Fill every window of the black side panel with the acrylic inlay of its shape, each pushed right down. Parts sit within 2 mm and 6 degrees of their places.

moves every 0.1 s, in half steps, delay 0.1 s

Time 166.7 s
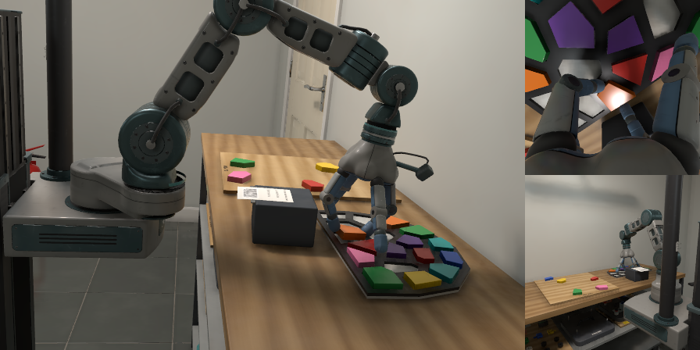C515 R550580475485599497403485479044t500469657i619500643m500532658r382500644e493489474

R501500502500504500500
R500502500
hold
hold
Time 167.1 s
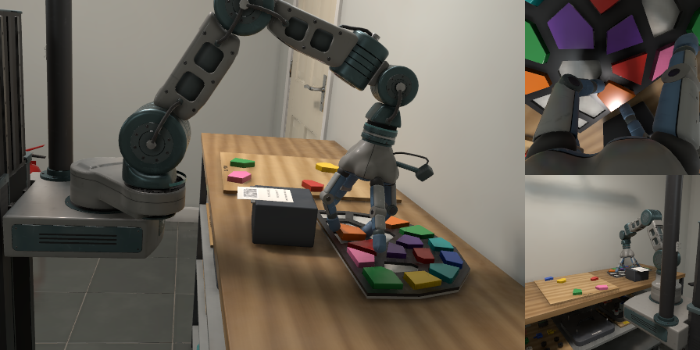C515 R550580475485599497403485481044t500469657i619500643m500532658r382500644e493489474

hold
Rt500501500m500497499
Rt500501500m500501500
Rt500498500m500502500
Rt500497500m500503500
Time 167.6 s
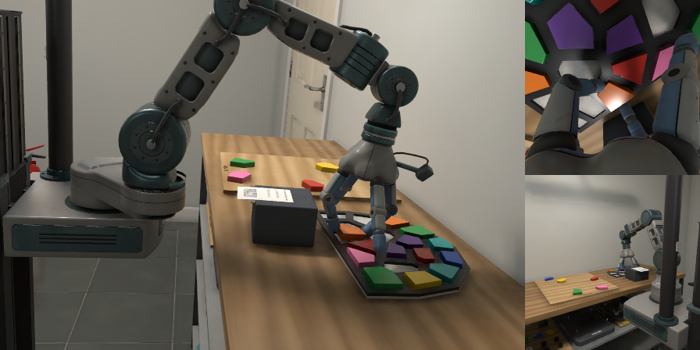C515 R550580475485599497403485481045t500468658i619500643m500533658r382500644e493489474

hold
hold
R500496500
R500488500t500499500
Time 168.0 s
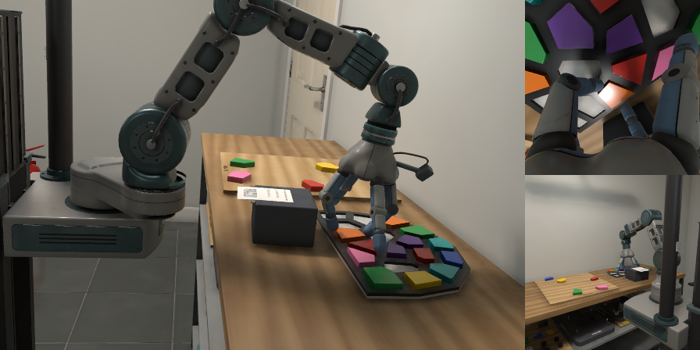C515 R550580475485599497403485481050t500466657i619500643m500535658r382500644e493489474

R511484502501500492500i502500498r498500498
R530488504503500480500i504500497r496500496
R535494505505500479500i504500496r495500496
R527500503504500485500r496500496
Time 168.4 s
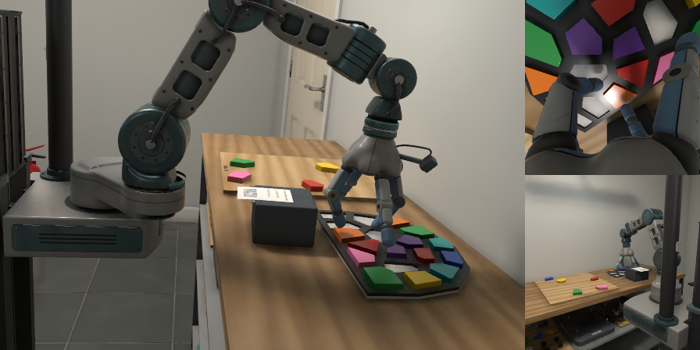C515 R555578476495600499402495481051t500465657i621500641m500536658r379500641e491488474

R516508501502500489500i502500498r497500497
R506514501
R501514502i501500499
Ri501500499
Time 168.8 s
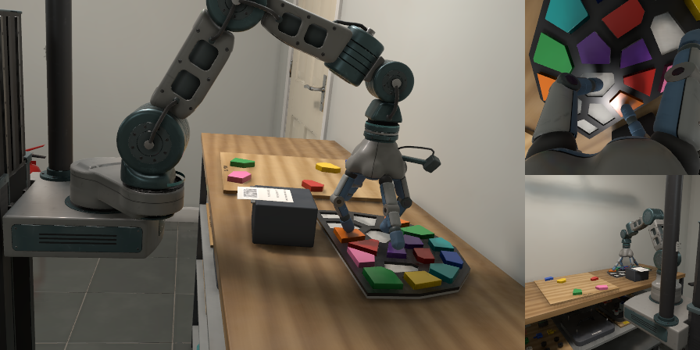C515 R557579476500600500402500481051t500465657i623500639m500535657r376500639e490488473

hold
hold
R500478507502494499500t500512500m500489500e488500496
R497452520500486497500e477494499
R491442550501470494500t500512500m500488500
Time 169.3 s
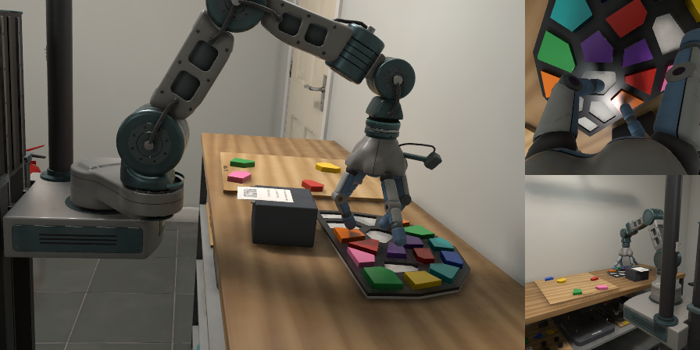C515 R557575478501600500403501476035t500474658i624500638m500528657r376500639e488487473

R490452586500456493500t500505500m500490500
R494474609499446491500t500505500m500495500
R499490616497440490500t500501500
R503498611496436488500t500504498i499500501m500496498r501500501
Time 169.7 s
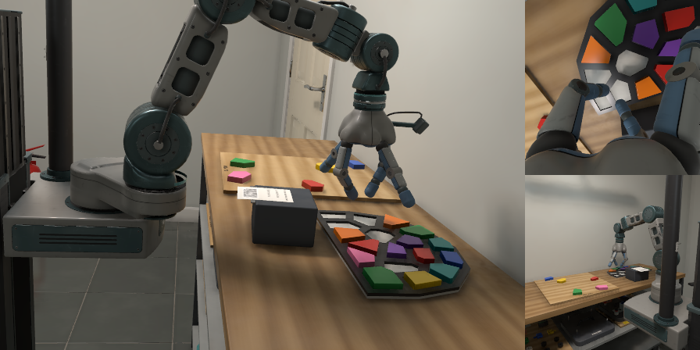C515 R556568500507600501420506441020t500481658i624500638m500520657r376500639e484485480

R506500606496434488500t500501500i500500499m500499500r500500499
R509500599495434489500t500502499i499500501m500496499r501500501
R511500595492436489500i496500503m500498499r504500503
R510500594491436487500t500502499i494500505m500498499r506500505
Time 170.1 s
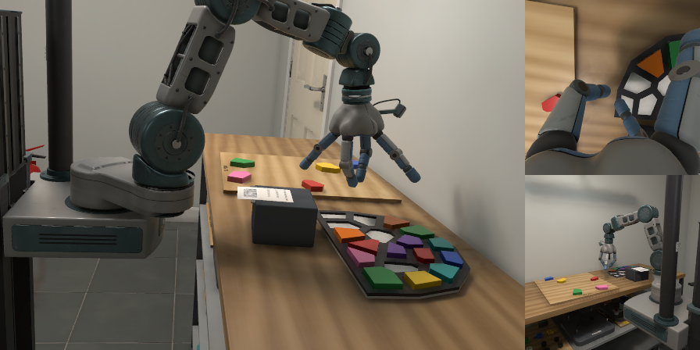C515 R558568521515599502458508410015t500483656i622500639m500517656r378500640e486485489

R510500591491436487500t500501500i493500506r507500505
R510500586491436487500i495500504r505500504
R511500585488436486500i496500503r504500503
R511500585485438486500i497500502m500499500
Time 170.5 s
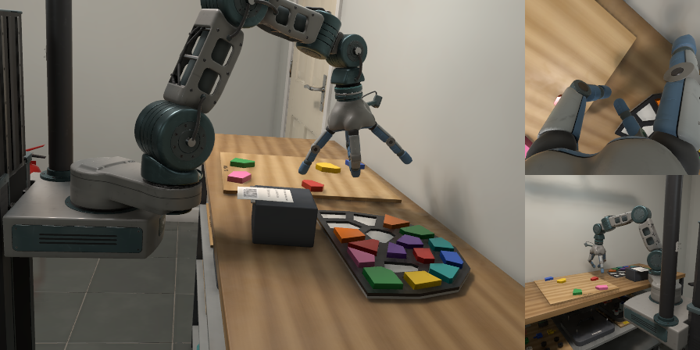C515 R560568538522597503500503400013t500484656i616500645m500516656r384500645e488486496

R511500588485438486500
R511500588485438486500t500499500i509500493m500501500r491500493
R511500585482438486500t500501500i506500496m500499500r495500496e514520554
R514500588480438485500t500501500i501500499r499500500
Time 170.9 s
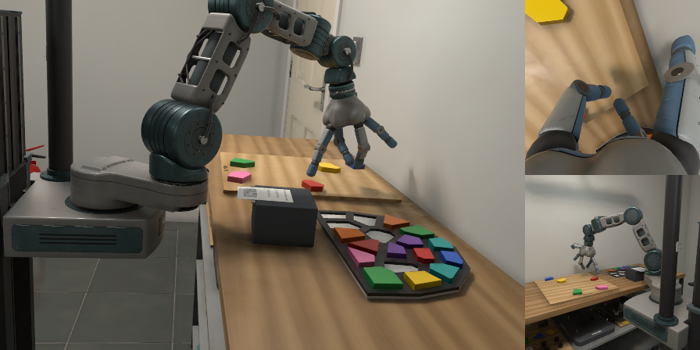C515 R563568560531595504550487414013t500484656i620500642m500516656r380500642e491489510

R512500590480438485500i498500502m500499500r504500503
R513500594478438486500t500498501i505500496m500502501r495500496
R515500594477440485500
R520502601477440485500
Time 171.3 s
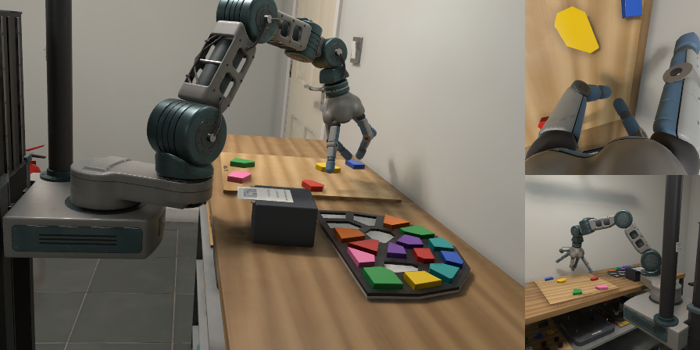C515 R567568580539592505580469449014t500483657i622500640m500516656r378500640e494494526

R523500606477442485500m500501501
R527500608474444484500
R528502605475450486500
R529506592481460487500
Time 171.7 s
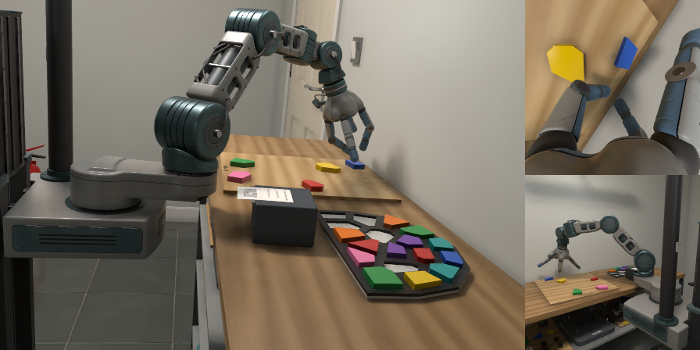C515 R572568603545589506589455492016t500483657i624500638m500518657r376500638e497501547

R528510574486470490500
R522520548490478493500
R514528527494486495500
R507518510
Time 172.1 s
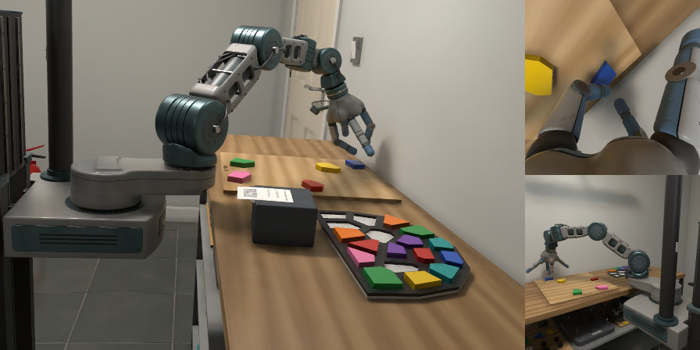C515 R577572615549587507586451512016t500483657i624500638m500518657r376500638e499509559

hold
hold
hold
hold
hold
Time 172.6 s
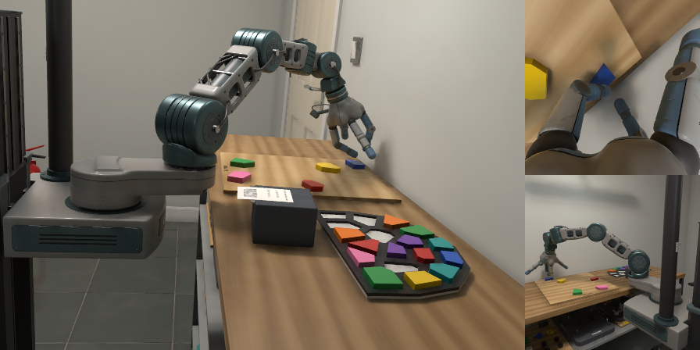C515 R577573615549587507586450512016t500483657i624500638m500518657r376500638e499509559

R498512501
R497524500
R497524500
R498516501
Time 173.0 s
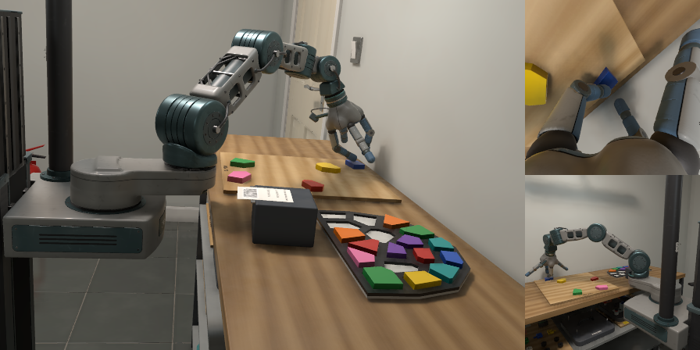C515 R577577615549587507586450512016t500483657i624500638m500518657r376500638e499510558

R499510498
R496506498t500498501
R490504497t500496502
R480504497t500495502
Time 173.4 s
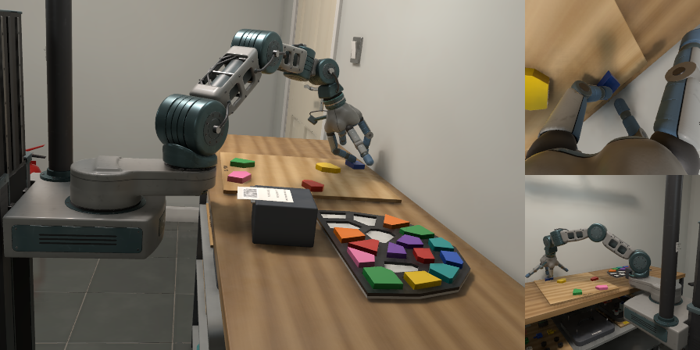C515 R576577615549587507586450512013t500486656i624500638m500518657r376500638e499509558

R469504495t500494503
R462504495t500493503
R461504493t500492504
R462504495
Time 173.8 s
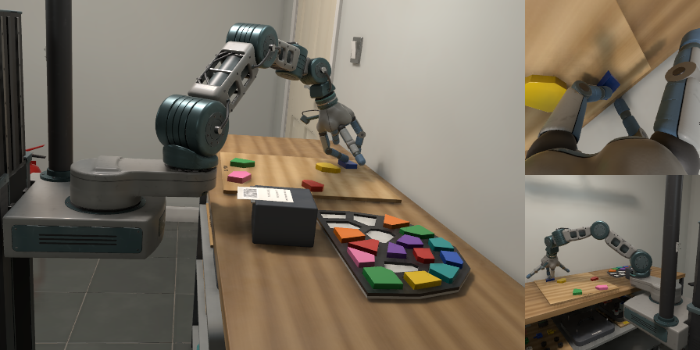C515 R569577614550586508586450512013t500486656i624500638m500518657r376500638e495505555

R467504494t500491504
R472506495e490496493
R483506497t500491503e494502492
R492504499t500490504
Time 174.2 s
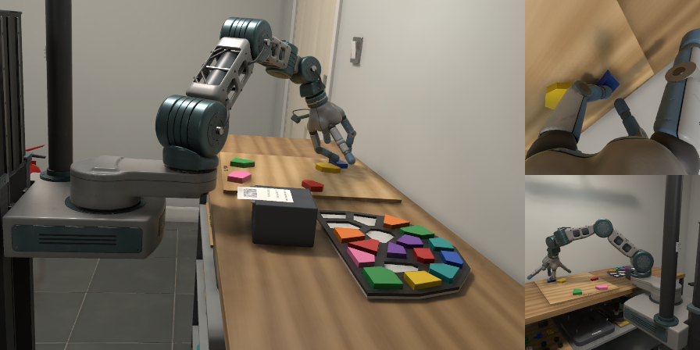C515 R563577613550586508586450512014t500485657i624500638m500518657r376500638e493504553

R494494499
R496484501498498504500t500486503m500504500
R497482500494496516500t500488502
R497486500492494527500t500490500m500505500
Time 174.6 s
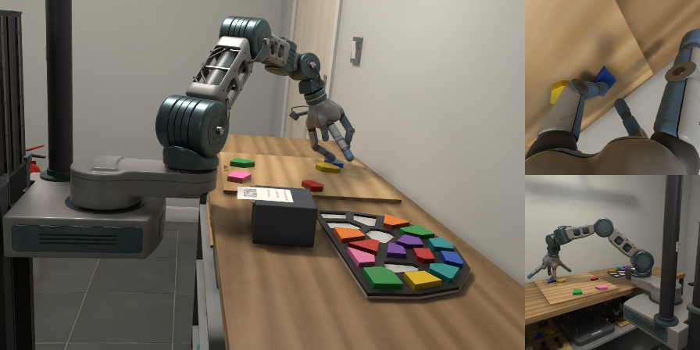C515 R562575613547588507587452513026t500474660i624500638m500519657r376500638e492503552

R498494501493494532500t500500498m500505500
R500500500493494535500t500502498m500507500
R500504500493492535500t500502498m500506500
R500506500494492533500t500499499m500506500
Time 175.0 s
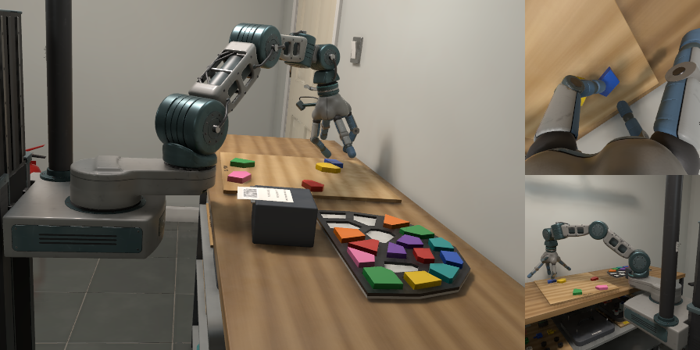C515 R561574613524597503595476520036t500471658i624500638m500526657r376500638e498506557

R503510500494492533500
R504512499496492532500m500502500
R502510499497496520500
hold
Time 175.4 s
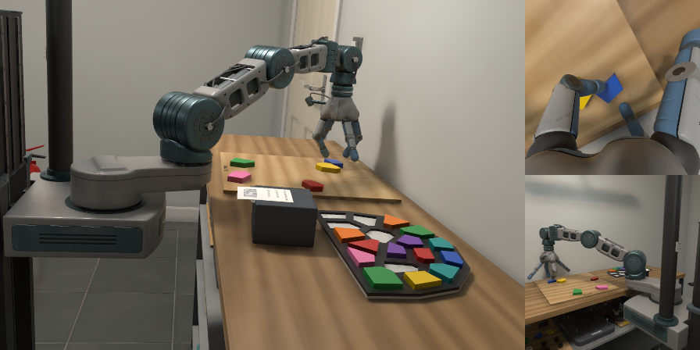C515 R561576613500600500597500526041t500470657i624500638m500530657r376500638e508519564

hold
hold
hold
hold
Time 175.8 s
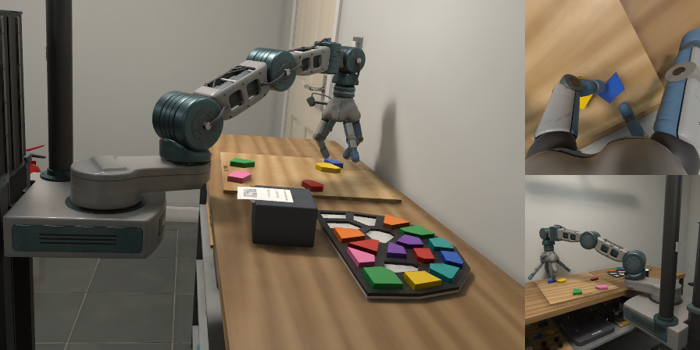C515 R561576613500600500597500526041t500470657i624500638m500530657r376500638e508519565

R496508501
R493516500500498500500
R496518498
R497514500
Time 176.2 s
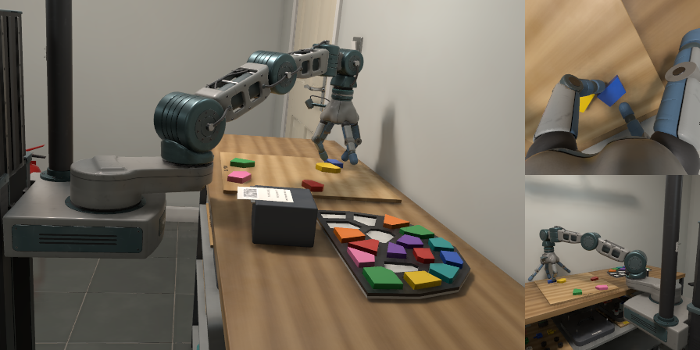C515 R560578613500600500596500527041t500470657i624500638m500530657r376500638e508521564

R498512501
hold
R502502499
hold
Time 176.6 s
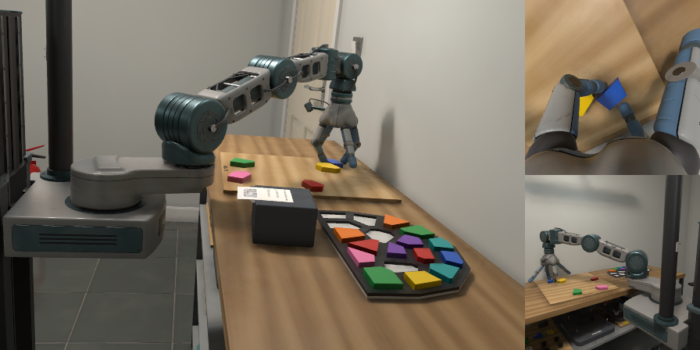C515 R560580613500600500596500527041t500470657i624500638m500530657r376500638e509523563

hold
R500500500t500504500m500495500
hold
Rt500504500m500495500
Rt500505500m500495500
